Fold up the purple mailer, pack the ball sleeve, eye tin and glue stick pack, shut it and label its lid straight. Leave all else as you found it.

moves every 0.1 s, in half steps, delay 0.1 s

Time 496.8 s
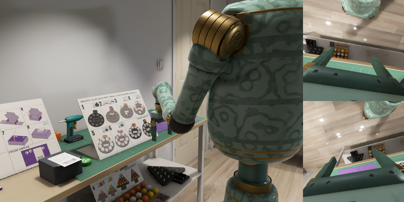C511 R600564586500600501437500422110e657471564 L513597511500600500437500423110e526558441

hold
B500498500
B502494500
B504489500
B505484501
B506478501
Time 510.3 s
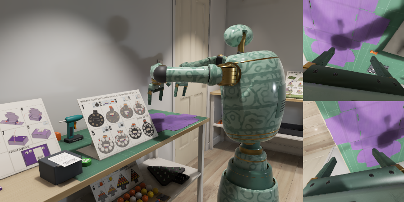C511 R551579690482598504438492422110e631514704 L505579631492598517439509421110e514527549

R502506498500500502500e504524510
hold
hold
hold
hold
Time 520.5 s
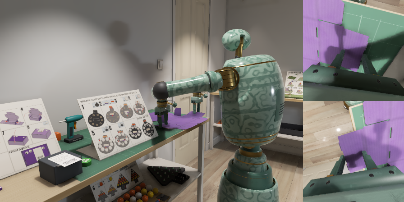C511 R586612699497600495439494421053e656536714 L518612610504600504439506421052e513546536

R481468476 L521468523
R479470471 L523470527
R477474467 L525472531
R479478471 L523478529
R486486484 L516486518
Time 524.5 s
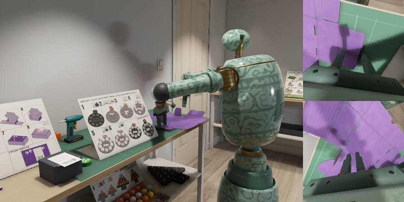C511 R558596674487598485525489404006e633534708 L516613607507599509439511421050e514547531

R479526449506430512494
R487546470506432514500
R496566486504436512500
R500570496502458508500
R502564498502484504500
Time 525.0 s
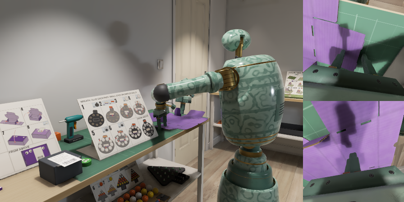C511 R554608665487598482577498436000e627545704 L516615607507599508439511421050e514548531

R502546498
R502530500
R502514500
R502514500500500500500
hold
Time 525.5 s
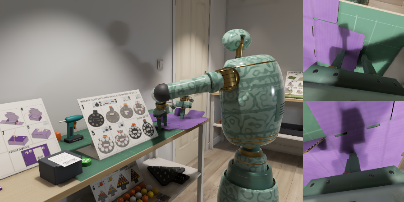C511 R553616665486597482579500439000e627552702 L516615607506599509439511421050e514548531

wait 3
L498500502
hold
L498498502
hold
hold
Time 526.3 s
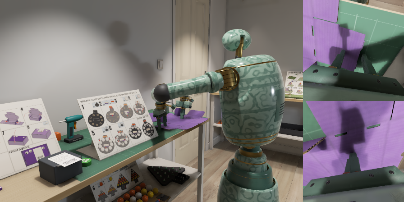C511 R553616665486597482579500439000e627552702 L516615607507599509439511421050e514548531

hold
R502518500 L506500506
R502522500 L512502512
L512502516
L510500516
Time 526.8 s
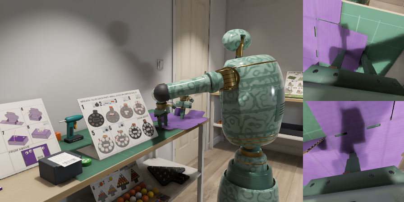C511 R553616665486597482579500439000e627552702 L518615608506599509439511421050e514548532

L508492514
L510484514
L512476518
L514470520
L515470524
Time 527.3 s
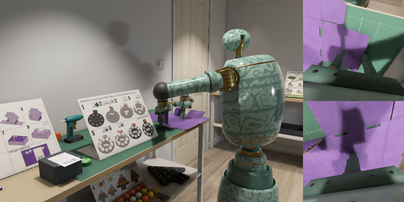C511 R553616665486597483579500439000e627552702 L519610610505600507439509421052e513546534

L517472526
L519474528
L519476528
R502522500 L514486520
hold
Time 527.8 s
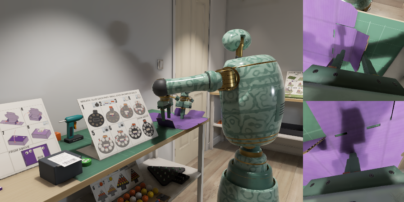C511 R553616665486597482579500439000e627552702 L523603616506600508439510421050e513542539

hold
hold
L496468498502500498500
L498440496504506496503
L522452505504528504500
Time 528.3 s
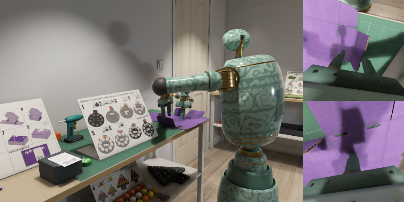C511 R553616665486597482579500439000e627552702 L523598616507599509439512422052e512541539

L552480519500554514503
L567498528498566520500
L571504532497568522503
L573506532497568522500
L573506532497568522504
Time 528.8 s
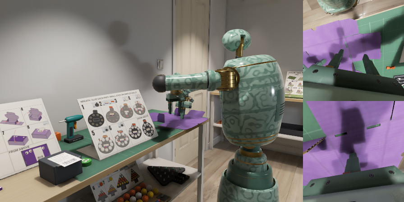C511 R553616665486597482579500439000e627552702 L539594621496600508407499464059e513538548

L573506532497568522500
L571508530497568522503
L568516522497566522500
L562526507496568520503
L552540491496568520500e517542532
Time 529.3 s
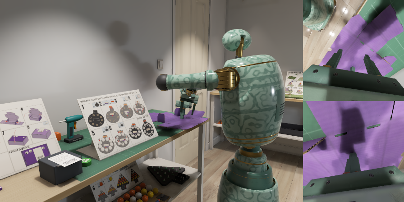C511 R553616665486597482579500439000e627552702 L559597628481597513406478527069e517539568

L538554483498562520500
L522562485500538512500
L510564492
L502556498
L498542500
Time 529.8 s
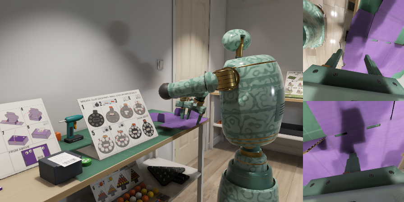C511 R553616665486597482579500439000e627552702 L566612625475595519425469559069e521552572

L498524500
L498508502
L498502502
hold
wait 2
L490500510
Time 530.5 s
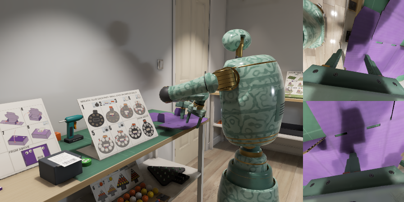C511 R553616665486597482579500439000e627552702 L566617625476595519425469558069e522556571

L482500518
L484492516
L490482510
L492472508
L488464510
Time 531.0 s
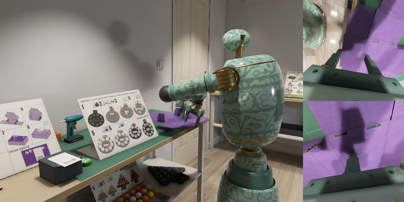C511 R553616665486597482579501439000e627552702 L564615627476595518425470558070e521555571

L482460516
L478456519
L471458525e494478496
L465462531
L459470535
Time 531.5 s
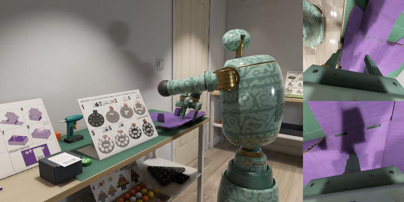C511 R553616665486597482579501439000e627552702 L560605630476595518425470559070e520547571

L455480537
L453490537
L455498535500500498500
L459508531498500498500
L465514525498498498500
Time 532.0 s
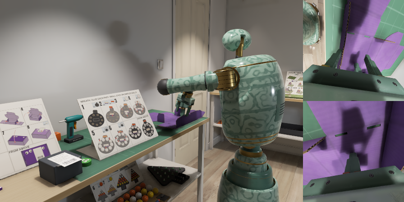C511 R553616665485597482579501439000e627552702 L549600639477596518425471559070e519546570

L469522523
L469528523500500500500
L474536519498500498500
L480540516496500496500
L482548512494500492500
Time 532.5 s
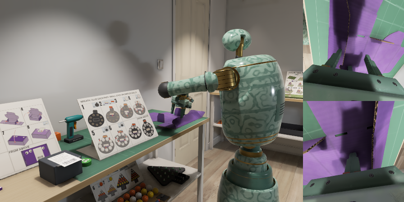C511 R553616665485597482579501439000e627552702 L542605644480597515423475559070e520550571

L482556512492500492500
L486550508496500496500
L488544506502498502500
hold
hold
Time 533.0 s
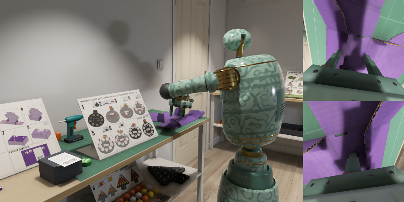C511 R553616665485597483579502439000e627552702 L540609646489599509422486561070e522552573

hold
hold
hold
hold
hold
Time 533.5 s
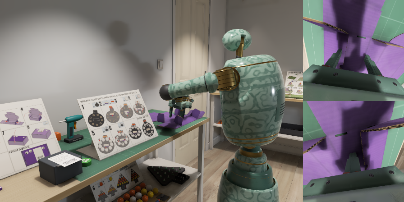C511 R553616665485597483579501439000e627552702 L540611646488599510422484561069e522553573

L496510502
L500498500502500504494
L508472494504500506500
L518442484508498510478
L537424467504498504500
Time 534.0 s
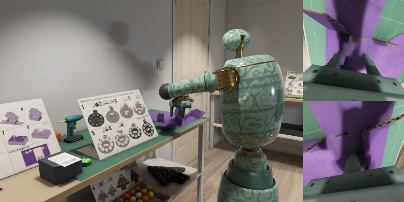C511 R553616665485597482579501439000e627552702 L541608645487599510422483561064e521551572

L555424447498500496481
L554450421498500492500e479462459
L544484397500500490485e476490431
L539504383502500490500e476506411
L533516387504500490494
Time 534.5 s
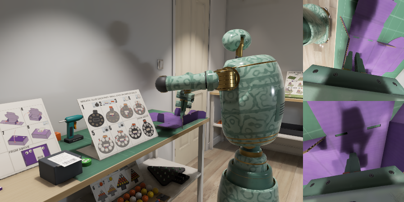C511 R553616665485597482579501439000e627552702 L553593628488598513422483560006e516541563

L522550415506500498500
L509584444508500506500
L503590472508498510500
L498574490508498510500
L498542498
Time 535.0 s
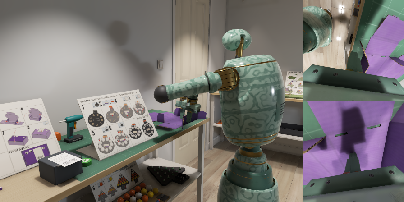C511 R553616665486597482579501439000e627552702 L557608608487597520422478558000e515553545

hold
L500502500
hold
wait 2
L468504507502502502500
L436506512506502506500
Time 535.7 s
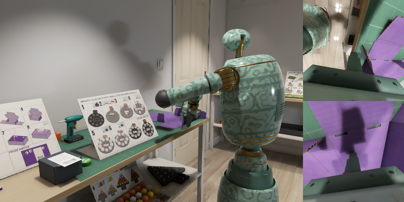C511 R553616665486597482579501439000e627552702 L557614608485596522422474557000e516557543

L430504514508502504500
L440500519506500500500
L453500523504500492500
L461500529504502484500
L469500537501502478500
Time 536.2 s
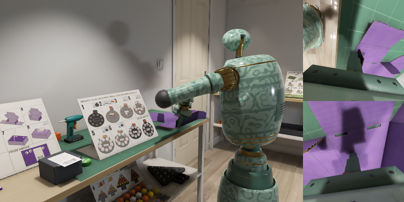C511 R553616665485597482579501439000e627552702 L542614612485595527423472557000e516556534

L477500543495504474500
L489498552489506472500
L501498554487506474500
L513498548490504482500
L519500542492502492500
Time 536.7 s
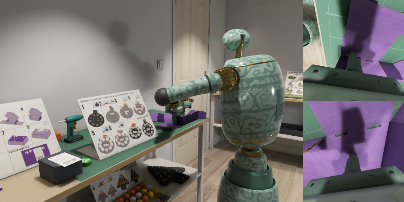C511 R553616665486597482579501439000e627552702 L538614624509598520421495561000e515554543

L525502535494500500500
L531502531494500504500
L537500523494500506500
L540502513492500506500
L536502505492500506500
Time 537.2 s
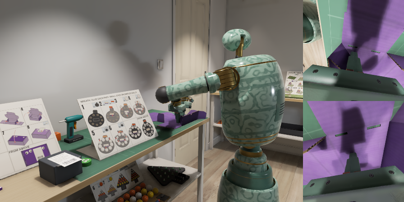C511 R553616665486597482579501439000e627552702 L545614633511599513422500562000e517554557

L530502501494500506500
L518500500
hold
hold
hold
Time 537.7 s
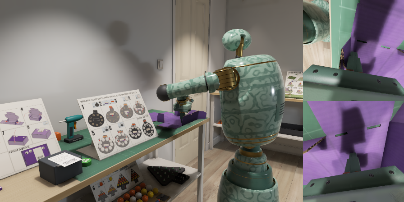C511 R553616665486597482579501439000e627552702 L552614633507599509422500562000e518553563

hold
L490482502500500498500
L482462502502500496500
L484442502
L490432508502500498540
L491440532506500496540
